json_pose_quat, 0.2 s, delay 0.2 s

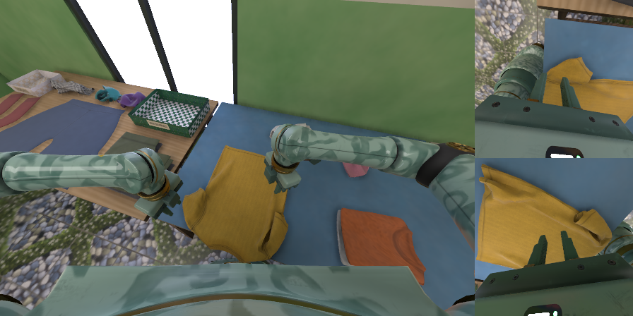R 368 -123 891, -3 0 -100, -93 -37 3, 28. L 297 197 890, -2 0 -100, 91 -42 -2, 28. Base. Head 0 54. Camera 137 0 1370, 58 0 -81, 0 -100 0
{"right": {"position": [0.368, -0.123, 0.891], "rotation": [0.008, 0.827, -0.561, -0.011], "gripper": 0.028}, "left": {"position": [0.297, 0.197, 0.890], "rotation": [0.007, -0.842, -0.540, 0.008], "gripper": 0.028}, "base": [0.000, 0.000, 0.000], "head": [0.001, 0.949]}

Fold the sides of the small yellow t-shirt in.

{"right": {"position": [0.407, -0.147, 0.889], "rotation": [0.003, 0.881, -0.473, -0.009]}, "left": {"position": [0.301, 0.142, 0.890], "rotation": [0.007, -0.911, -0.413, 0.004]}, "base": [0.000, 0.000, 0.001]}
